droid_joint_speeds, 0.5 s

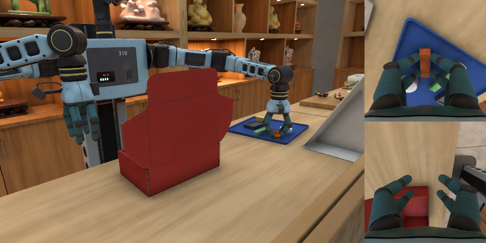R joints 83 58 -73 114 -89 102 55, 433 -225 151, 0 0 -100, -100 0 0, 50, tips 18 -33 131, 19 33 131, -19 33 131, -19 -33 131. L joints 78 58 -86 62 -93 81 -137, 542 459 21, 0 0 -100, -78 -63 0, 14, tips 19 15 131, 19 -16 131, -19 -15 131, -19 16 131. Torso joints 614. Base. Camera 1047 -365 342, -77 57 -28, 60 80 -4

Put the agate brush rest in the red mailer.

[0.00, 0.00, 0.00, 0.00, 0.00, 0.00, 0.00, 0.55, 0.000, 0.000, 0.000, 0.000, 0.000, 0.000, 0.000, 0.000, 0.000, 0.000, 0.000, 0.000, 0.18, 0.06, 0.06, 0.10, -0.01, 0.24, 0.03, 1.00, 0.000, 0.000, 0.000, 0.000, 0.002, -0.001, 0.000, 0.003, -0.001, 0.000, -0.003, -0.001, 0.000, 0.000, 0.000, 0.000]
